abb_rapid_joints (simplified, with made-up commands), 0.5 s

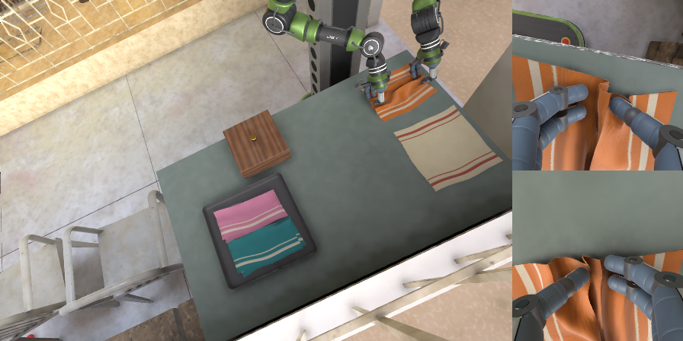R joints -42 -25 110 -32 -59 -123, 308 -83 16, 0 1 -100, -100 7 0, 16, tips 0 -17 145, 12 15 146, -12 18 146. L joints -33 -28 112 -29 -53 -132, 316 121 16, 1 0 -100, 100 7 1, 22, tips 0 21 145, 12 -18 145, -12 -19 146. Torso joints 720. Base. Camera 864 -617 1081, -43 -1 -90, 40 89 -20
T_ROB_R: MoveAbsJ [-41.9,-25.3,110.2,-32.5,-58.9,-123.3], v10, fine, tool0;
T_ROB_R: g_MoveTo 16.5;
T_ROB_R: Set_thumb [0.0,-17.2,144.6];
T_ROB_R: Set_index [11.5,15.3,145.6];
T_ROB_R: Set_middle [-11.5,17.6,145.9];
T_ROB_L: MoveAbsJ [-32.5,-27.8,111.7,-28.8,-53.3,-132.3], v10, fine, tool0;
T_ROB_L: g_MoveTo 22.3;
T_ROB_L: Set_thumb [0.0,21.0,145.0];
T_ROB_L: Set_index [11.5,-18.2,145.3];
T_ROB_L: Set_middle [-11.5,-18.7,145.5];
Set_torso [720.0];
Set_base [0.0,0.0,0.0];

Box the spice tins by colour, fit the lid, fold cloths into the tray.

T_ROB_R: MoveAbsJ [-41.7,-25.3,110.1,-32.3,-58.9,-123.5], v10, fine, tool0;
T_ROB_R: g_MoveTo 55.2;
T_ROB_R: Set_thumb [0.0,-37.7,146.3];
T_ROB_R: Set_index [11.5,36.0,147.2];
T_ROB_R: Set_middle [-11.5,33.6,147.5];
T_ROB_L: MoveAbsJ [-32.7,-27.8,111.6,-28.6,-53.7,-132.3], v10, fine, tool0;
T_ROB_L: g_MoveTo 67.0;
T_ROB_L: Set_thumb [0.0,41.8,145.9];
T_ROB_L: Set_index [11.5,-43.2,147.2];
T_ROB_L: Set_middle [-11.5,-41.9,147.1];
Set_base [0.1,0.0,0.0];
